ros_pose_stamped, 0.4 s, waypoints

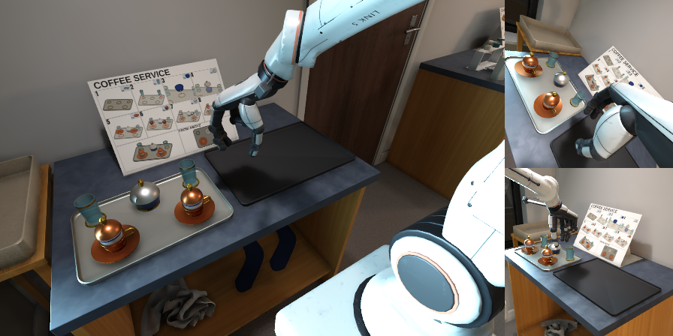R 527 69 976, 0 0 -100, 87 50 0, 60, tips 21 26 177, 34 107 178, 9 107 178, -14 57 94, -30 56 85. Base. Camera 20 311 1348, 69 -38 -62, -50 -87 -2
pose: {position: {x: 0.5267, y: 0.0694, z: 0.9757}, orientation: {x: 0.501, y: 0.865, z: -0.001, w: 0.002}}
gripper: {position: 0.0601}
thumb: {thumb_x: 0.0212, thumb_y: 0.0260, thumb_z: 0.1768}
index: {index_x: 0.0339, index_y: 0.1074, index_z: 0.1783}
middle: {middle_x: 0.0089, middle_y: 0.1074, middle_z: 0.1780}
ring: {ring_x: -0.0140, ring_y: 0.0569, ring_z: 0.0939}
little: {little_x: -0.0301, little_y: 0.0556, little_z: 0.0848}
base: {forward: 0.0000, left: 0.0000, turn_left: 0.000}

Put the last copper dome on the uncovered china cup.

finished: true
